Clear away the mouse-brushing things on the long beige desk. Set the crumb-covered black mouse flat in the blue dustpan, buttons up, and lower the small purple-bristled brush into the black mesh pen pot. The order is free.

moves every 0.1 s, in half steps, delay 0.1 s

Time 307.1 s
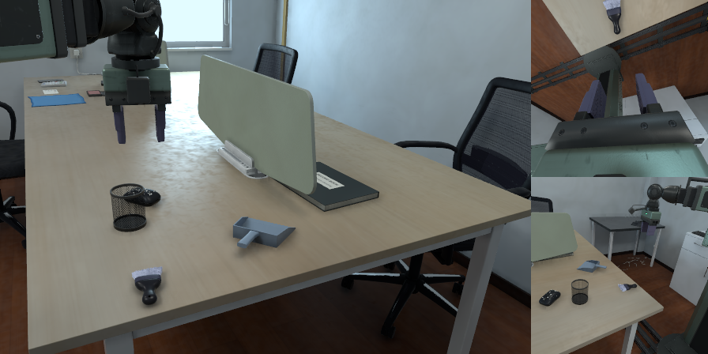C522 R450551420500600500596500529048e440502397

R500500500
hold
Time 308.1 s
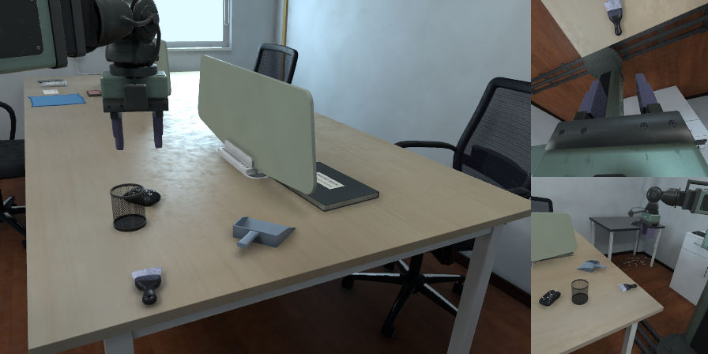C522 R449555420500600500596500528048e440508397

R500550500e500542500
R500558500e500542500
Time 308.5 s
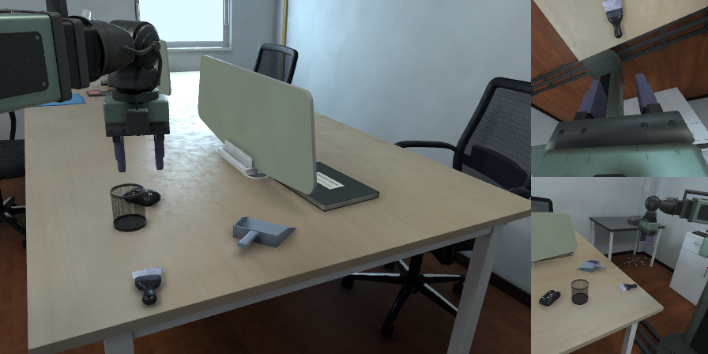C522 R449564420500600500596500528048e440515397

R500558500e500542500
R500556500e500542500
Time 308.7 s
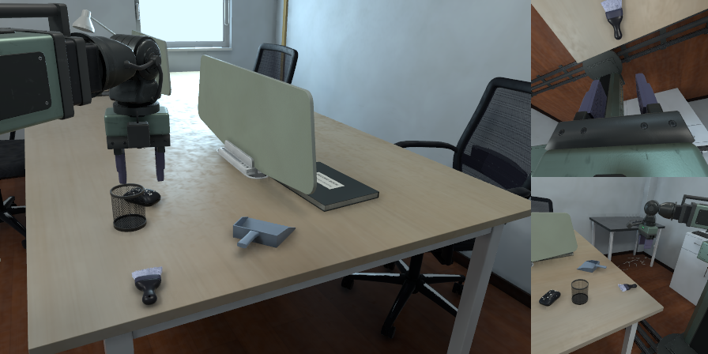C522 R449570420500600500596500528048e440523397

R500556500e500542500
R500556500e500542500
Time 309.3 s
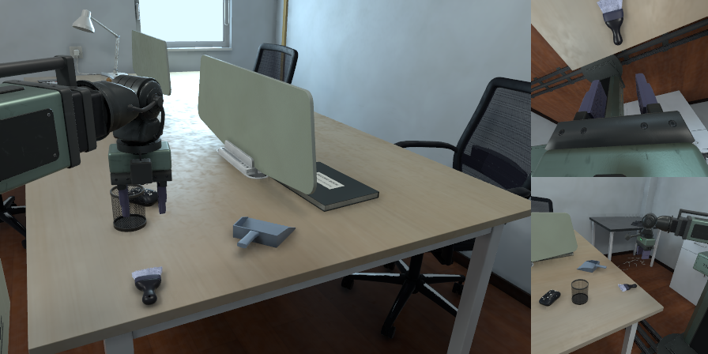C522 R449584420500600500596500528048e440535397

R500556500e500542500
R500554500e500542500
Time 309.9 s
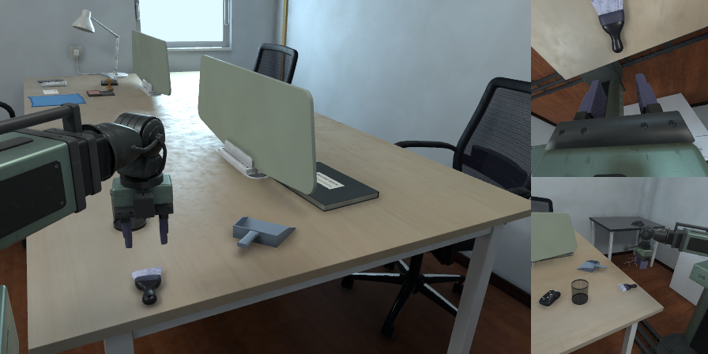C522 R449599420500600500596500528048e440550397

R500556500e500542500
R500554500e500542500
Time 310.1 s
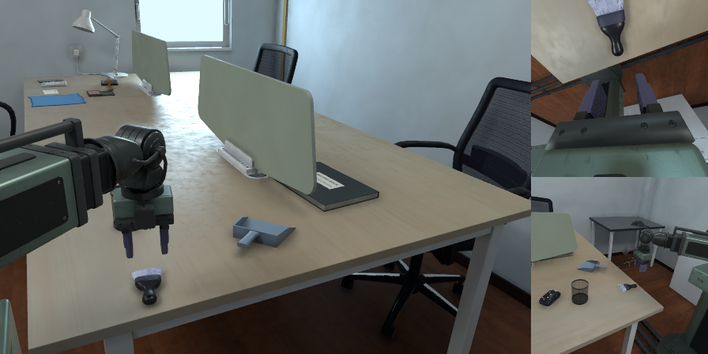C522 R449604420500600500596500528048e440555397

R500548500e500542500
R500540500e500540500
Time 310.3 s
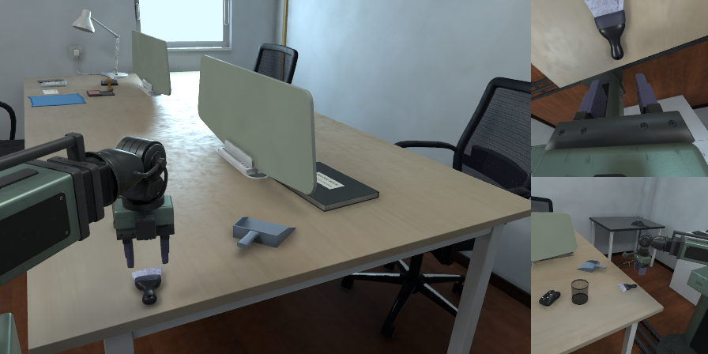C522 R449610420500600500596500528048e440563397

R500526500e500526500
R500512500e500512500
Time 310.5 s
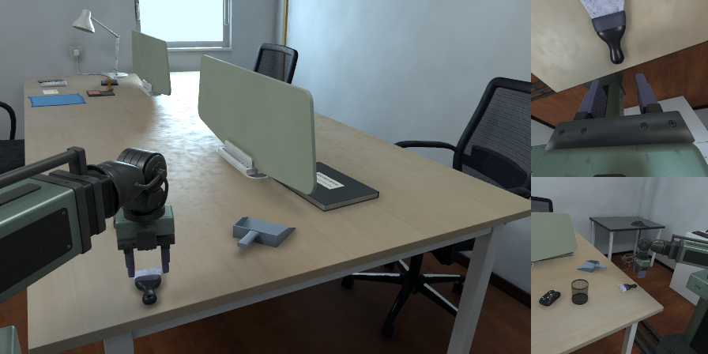C522 R449614420500600500596500528048e440565397

R500502500
hold
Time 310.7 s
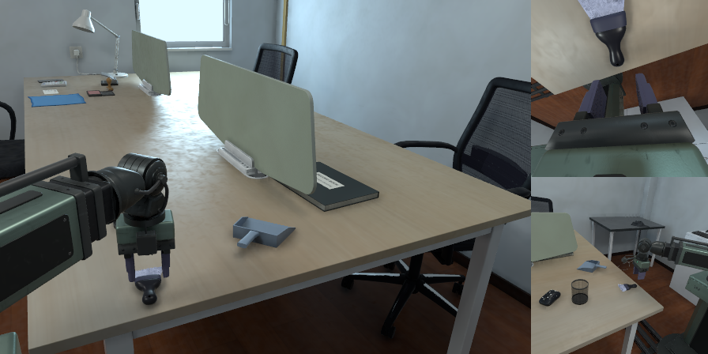C522 R449615420500600500596500528048e440567397

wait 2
R500502500
R500514500e500514500
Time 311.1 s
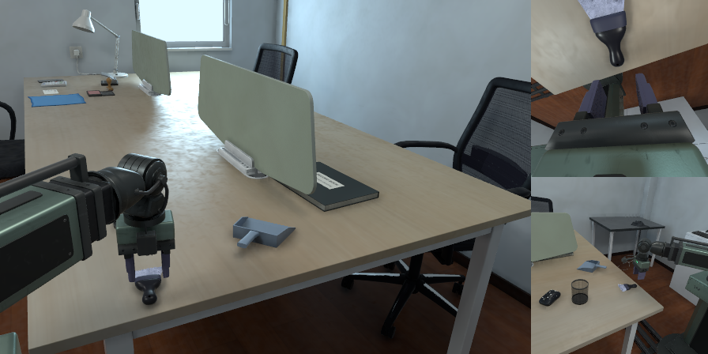C522 R449615420500600500596500528048e440567397

R500532500e500530500
R500546500e500542500
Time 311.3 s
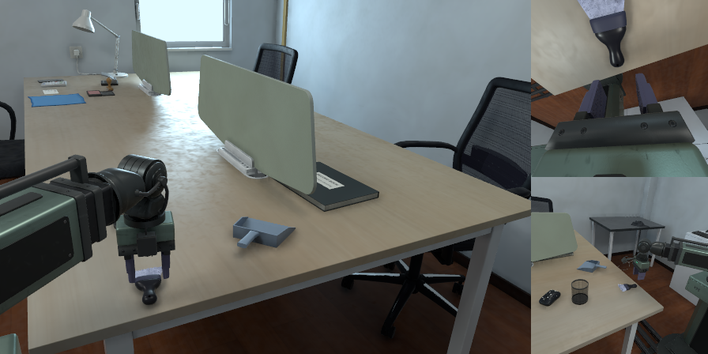C522 R449616420500600500596500528048e440568397

R500554500e500544500
R500556500e500544500
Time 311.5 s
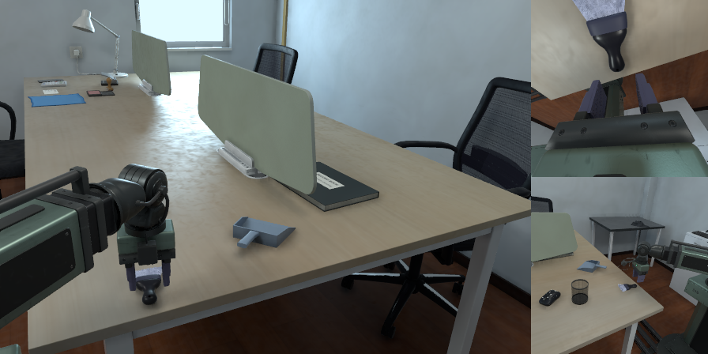C522 R449621420500600500596500528048e440572397

R500554500e500542500
R500548500e500542500
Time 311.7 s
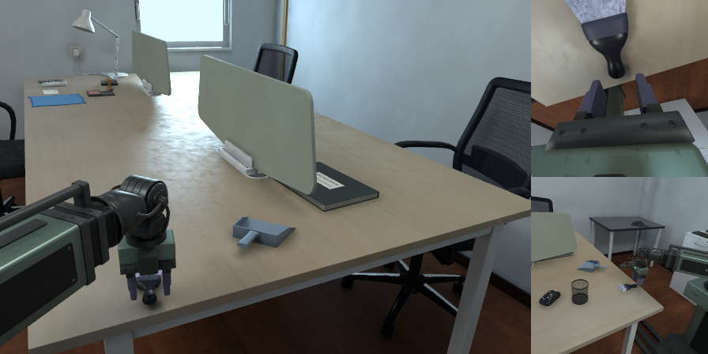C522 R449626420500600500596500528048e440578397

R500532500e500532500
hold
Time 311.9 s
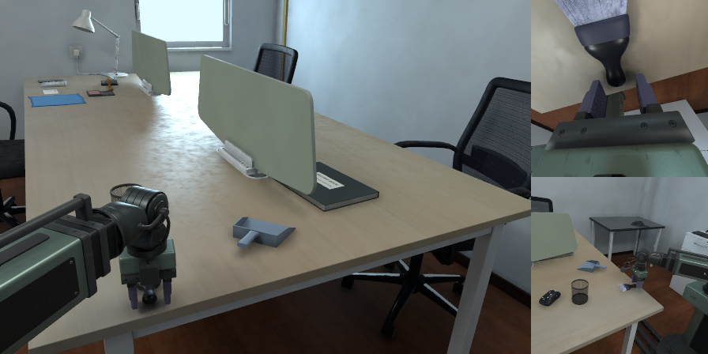C522 R449631420500600500596500528048e440583397

hold
hold
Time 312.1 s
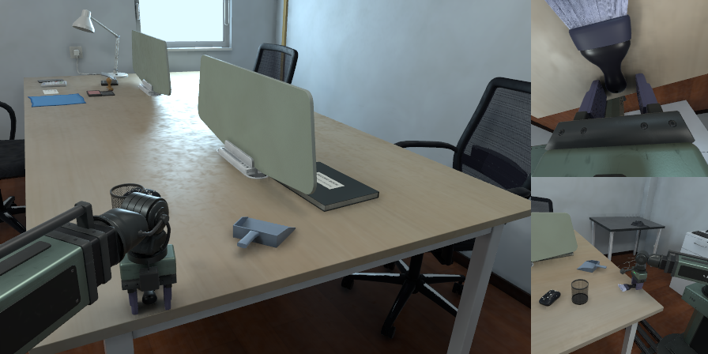C522 R449633420500600500596500528048e440584397

hold
hold
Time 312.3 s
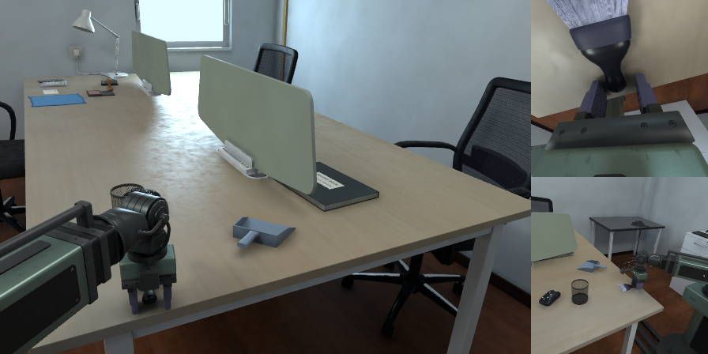C522 R449633420500600500596500528048e440584397

R498500501500498500495
R497500499500498500475
hold
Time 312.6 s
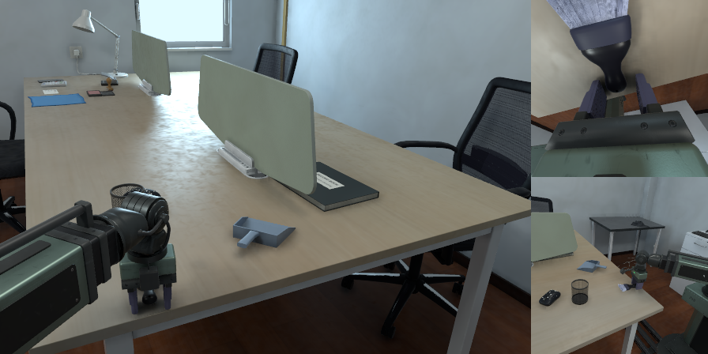C522 R449633420500600500596500529048e439584397

hold
hold
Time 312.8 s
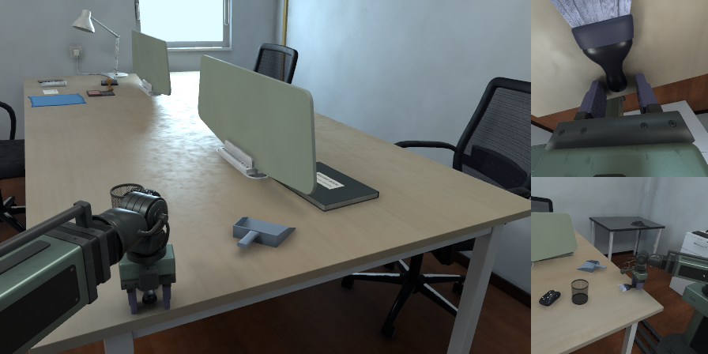C522 R449633419500600500596500529042e439584396

hold
hold
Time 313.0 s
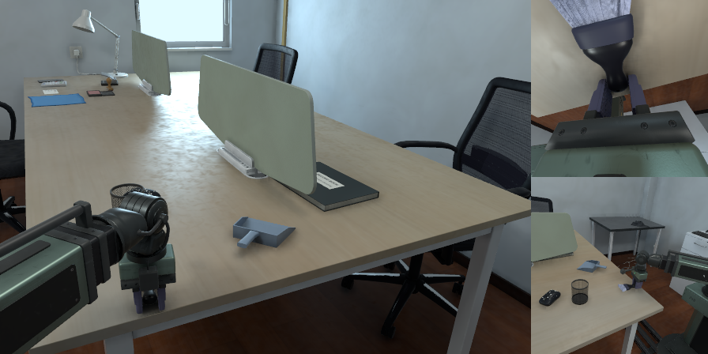C522 R449633419500600500596500529027e439584396

hold
R500500500500500500495
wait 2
R500496500
R500482500e500482500
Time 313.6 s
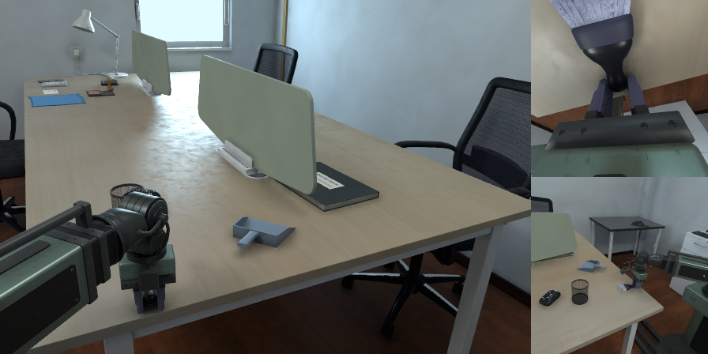C522 R449633419500600500596500529027e439584396

R500466500e500466500
R500454500e500458500
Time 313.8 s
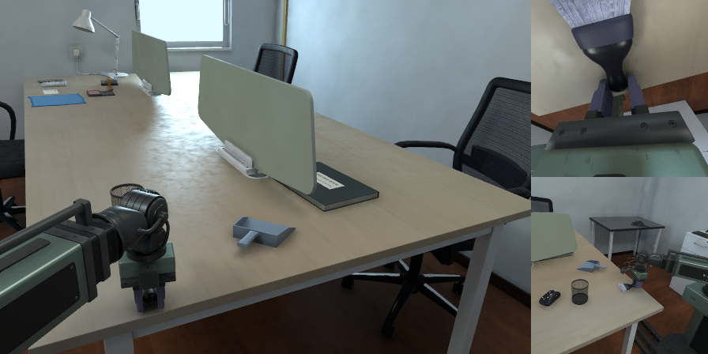C522 R449630419500600500596500529027e439580396

R500446500e500456500
R500446500e500458500
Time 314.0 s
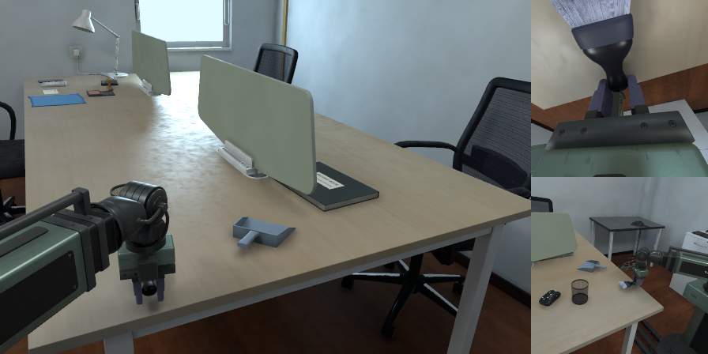C522 R449626419500600500596500529027e439578396

R500448500e500458500
R500460500e500460500
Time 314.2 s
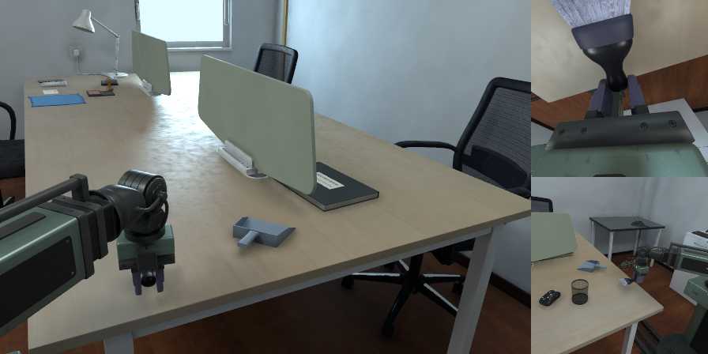C522 R449621419500600500596500529027e439573396

R500478500e500478500
hold
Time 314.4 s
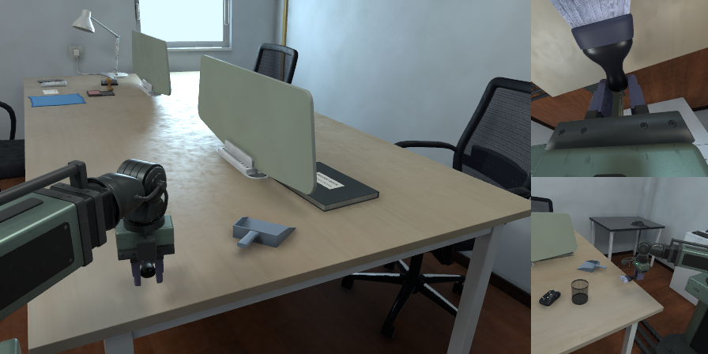C522 R449617419500600500596500529027e439568396

hold
hold
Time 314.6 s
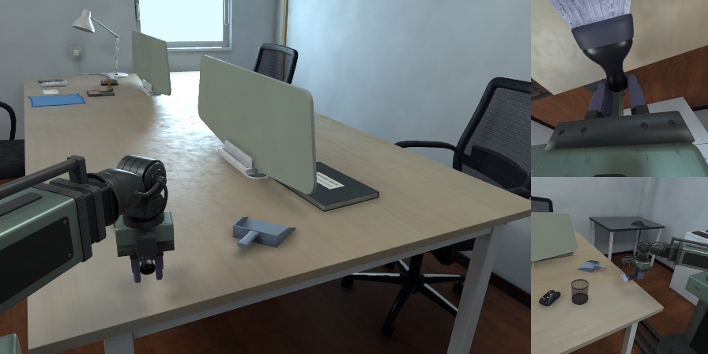C522 R449616419500600500596500529027e439567396

hold
R503500503501496497500
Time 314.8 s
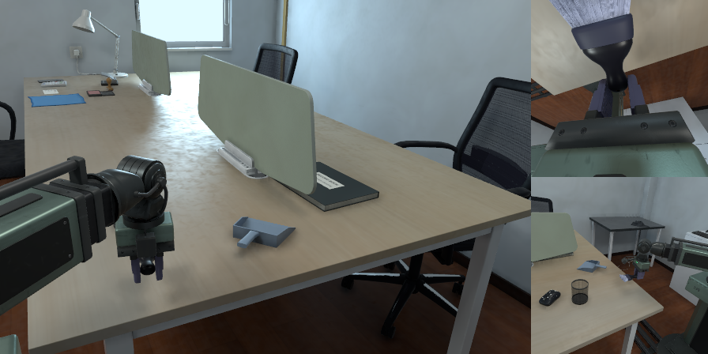C522 R449616419500600500596500529027e439567396

R505500507499490492500
R511498511497484482500
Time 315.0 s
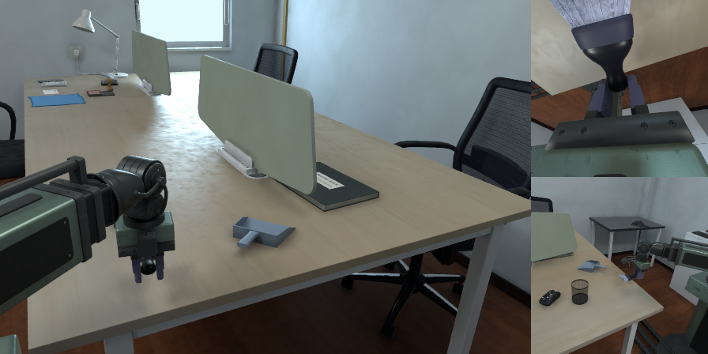C522 R450616420503600500594497533027e439567397

R516496517496476474500
R519492525493468468500
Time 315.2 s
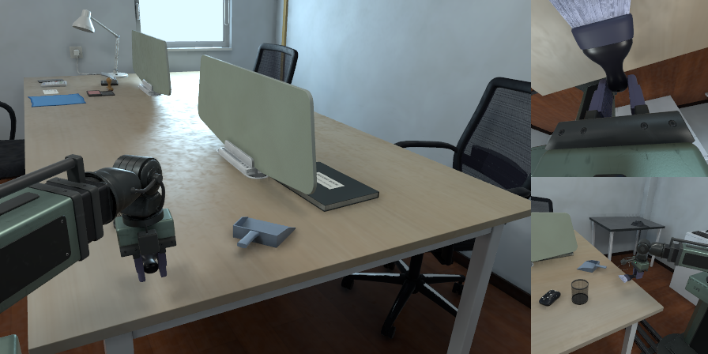C522 R451616422513599498590489541027e437567399

R520486533491462463500
R520480539488460460500
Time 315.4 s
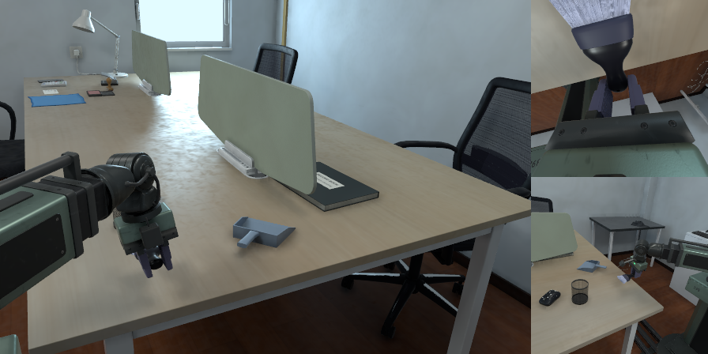C522 R453615424523597498584481551027e435567401

R518476544488460460500
R513472549488460460500
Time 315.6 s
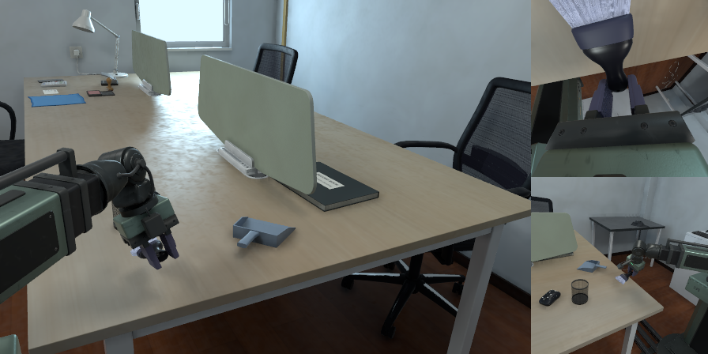C522 R456612429538592498571472565027e431567405

R507466553488460460500
R502462558488460460500
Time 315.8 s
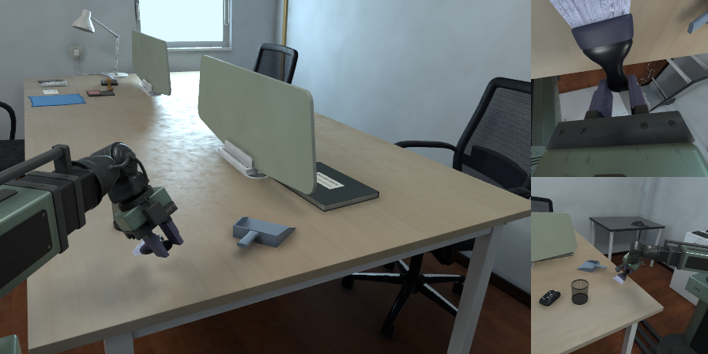C522 R457609435552585500555466576027e428567409

R497458562486462460500
R493454568485464459500
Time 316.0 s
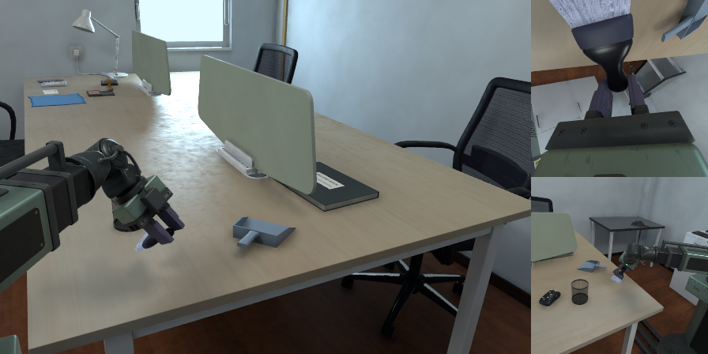C522 R457605441564576505537463585027e423567413

R487450573485464459500
R476448579485464459500
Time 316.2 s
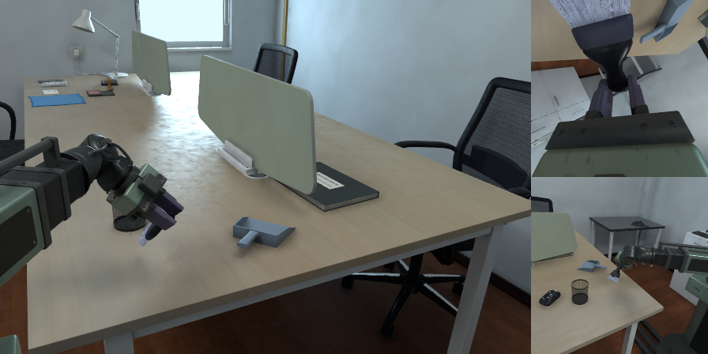C522 R456600449575566510519465592027e418567418

R467444583483464457500
R457442589484466457500
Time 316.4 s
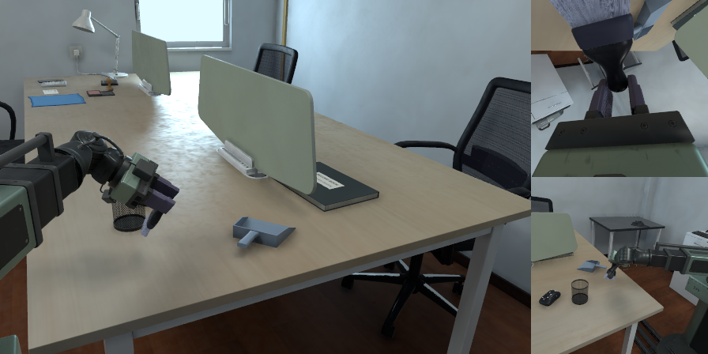C522 R453594458583554517501469595027e413567424

R449442592485468459500
R441446593486470460500
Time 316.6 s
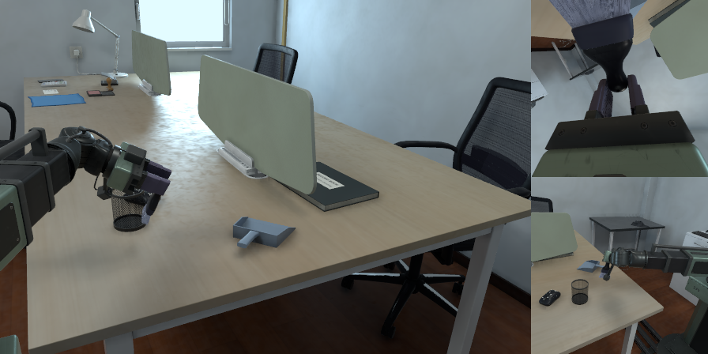C522 R446586471589538526481479596027e404567433

R434450592487474462500
R427456591491476467500
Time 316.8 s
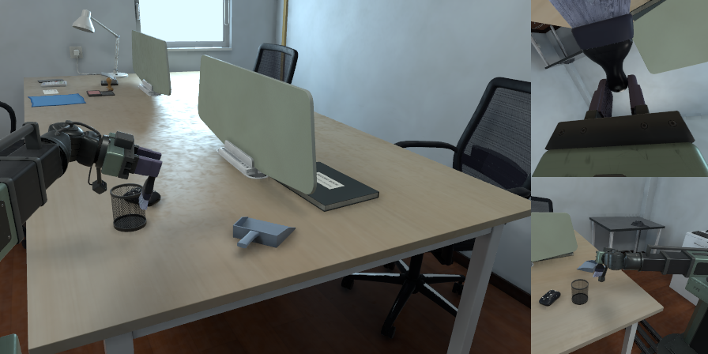C522 R439580481590527533469489594027e397567440

R425464587493478473500
R432474576496484480500
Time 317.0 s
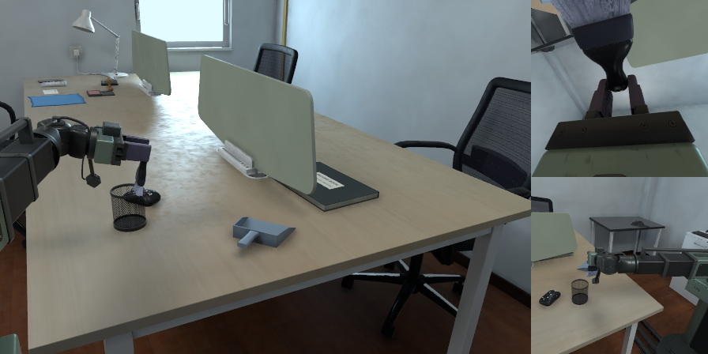C522 R433577489590521538462494592027e394567444

R441484561497488486500
R458492541499492492500
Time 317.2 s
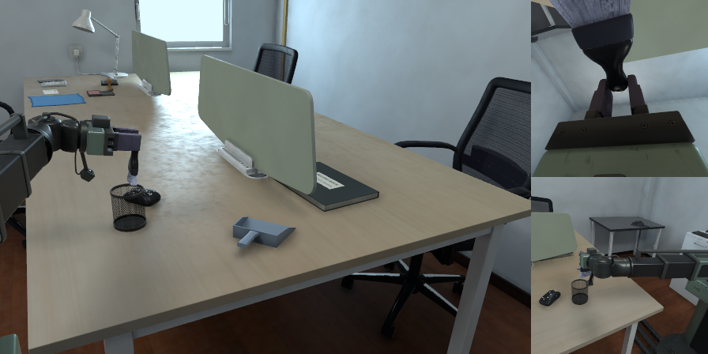C522 R424574498589515544456499590027e385567452

R478496524501496497500
R490498513
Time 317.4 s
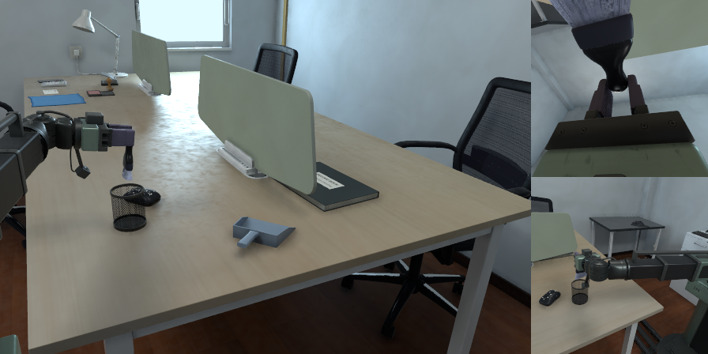C522 R422574501588513545455500589027e384567454

R497498503500498500500
hold
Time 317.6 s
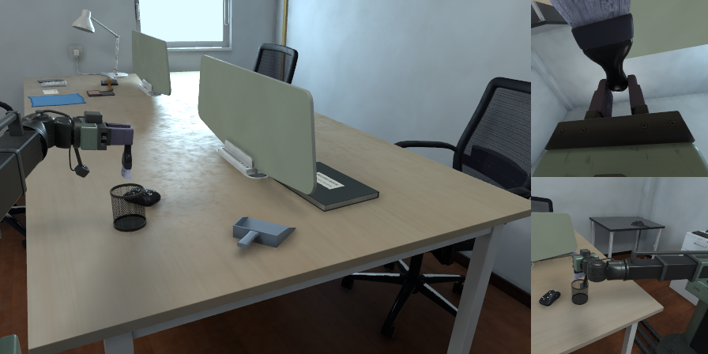C522 R421574502588513545454500589027e383567455

hold
hold
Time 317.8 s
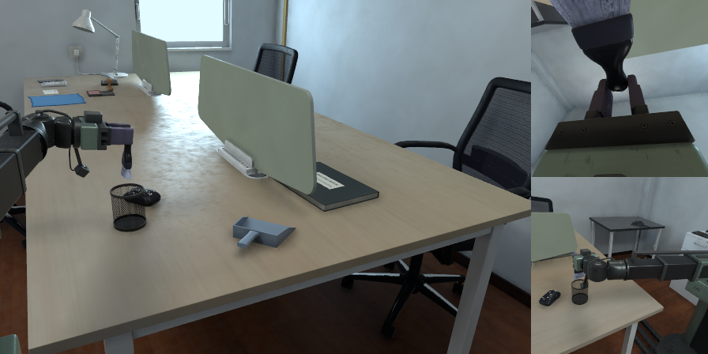C522 R421574502588513546454500589027e383567455

hold
R500504500
R500514500e500514500
R500528500e500528500
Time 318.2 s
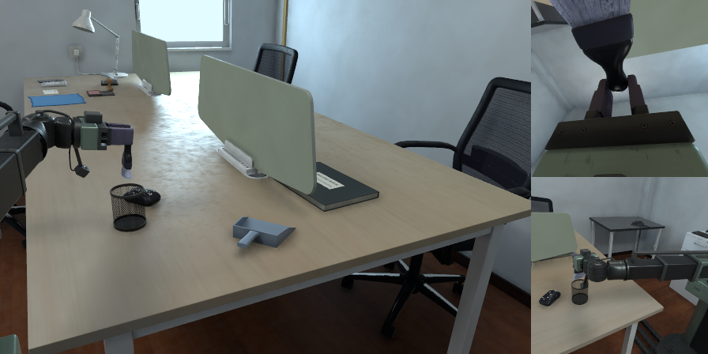C522 R421574502588513546454500589027e383569455

R500542500e500538500
R500552500e500544500
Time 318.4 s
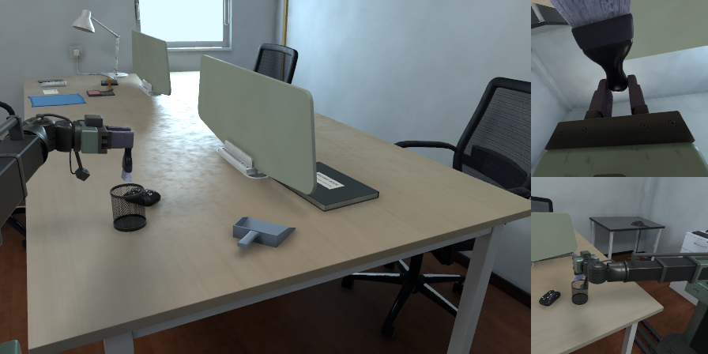C522 R421577502588513546454500589027e383570455

R500556500e500544500
R500554500e500542500
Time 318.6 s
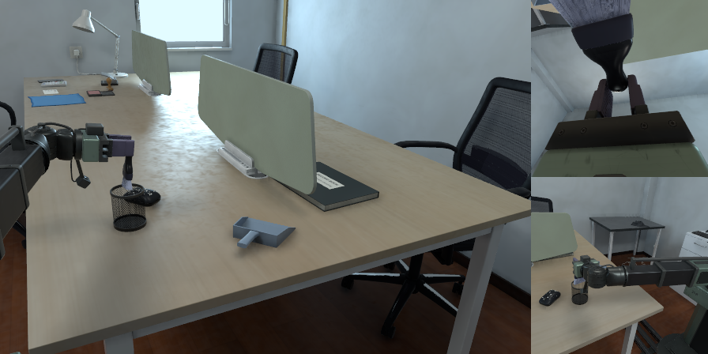C522 R421584502588514546454500589027e383578455

R500552500501500497500e500542500
R500550500e500542500
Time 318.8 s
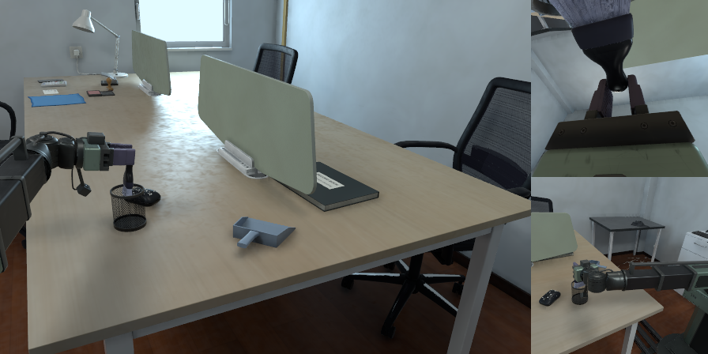C522 R421589502588515546454500589027e383583455

R500548500e500542500
R500548500e500542500
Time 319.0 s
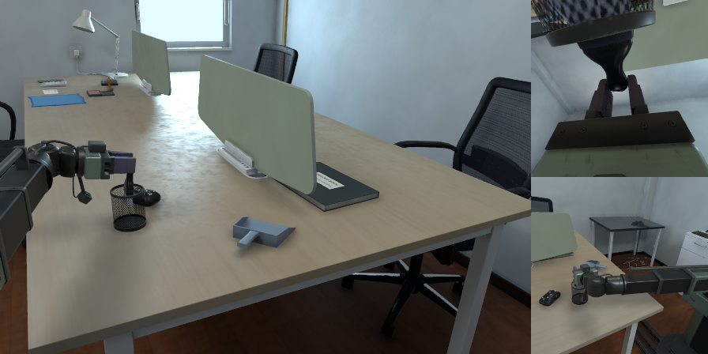C522 R421593502588515546454500589027e383586455

R500548500e500542500
R500544500e500542500
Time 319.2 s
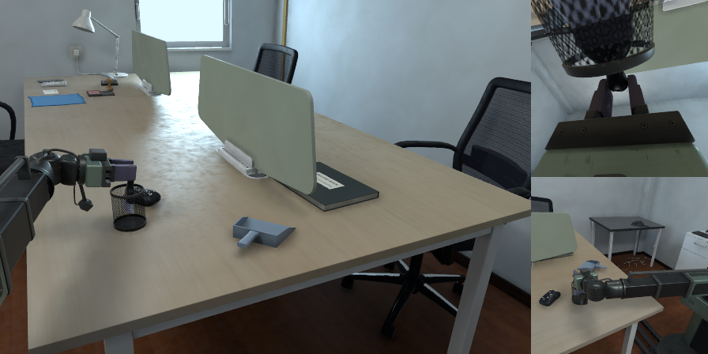C522 R421599502588515546454500589027e383593455

R500534500e500540500
R500518500e500522500
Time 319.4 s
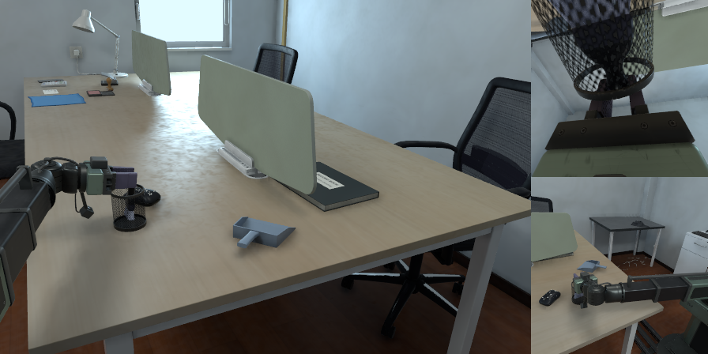C522 R421603502588515546454500589027e383596455

hold
hold
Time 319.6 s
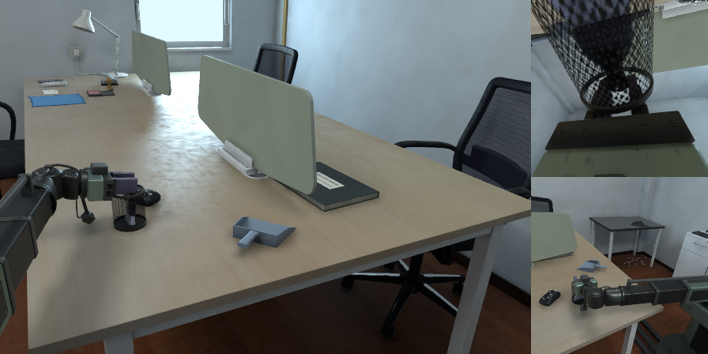C522 R421605502588513546454500589027e383599455

hold
hold
